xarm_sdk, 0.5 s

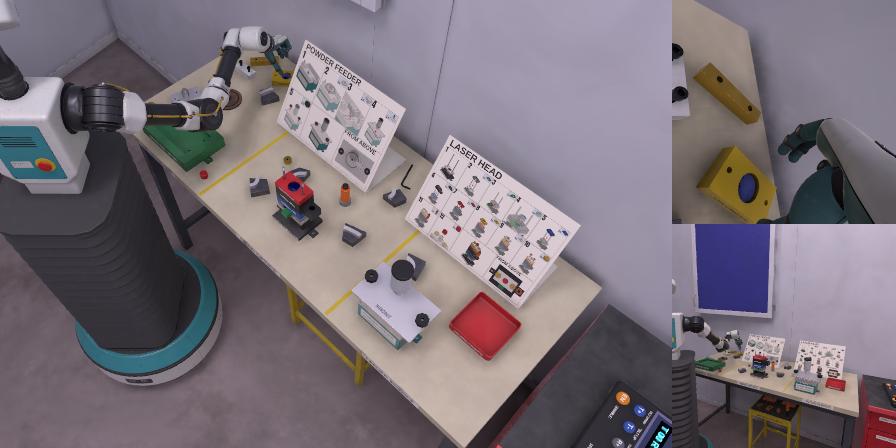R 570 -572 85, -3 -38 -93, 100 -7 0, 69, tips 15 5 124, 24 89 126, 7 88 126, -10 41 66, -22 39 59. Base. Camera -1032 -766 1503, 55 0 -84, 0 -100 0
arm.set_servo_cartesian([569.6, -572.2, 85.2, 179.9, 22.1, 85.7])
arm.set_gripper_position(611)
arm.move_thumb(15.3, 4.6, 124.3)
arm.move_index(23.8, 88.6, 125.7)
arm.move_middle(6.6, 88.5, 125.5)
arm.move_ring(-10.2, 40.5, 65.7)
arm.move_little(-21.7, 39.2, 59.2)
base.move(0.0, 0.0, 0.0)

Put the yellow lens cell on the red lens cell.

arm.set_servo_cartesian([569.0, -580.4, 27.1, 180.0, 22.1, 85.7])
arm.set_gripper_position(612)
arm.move_thumb(15.3, 4.4, 124.3)
arm.move_index(23.8, 89.1, 125.4)
arm.move_middle(6.6, 89.1, 125.5)
arm.move_ring(-10.2, 40.5, 65.8)
arm.move_little(-21.0, 39.0, 58.4)
base.move(0.1, 0.0, 0.0)
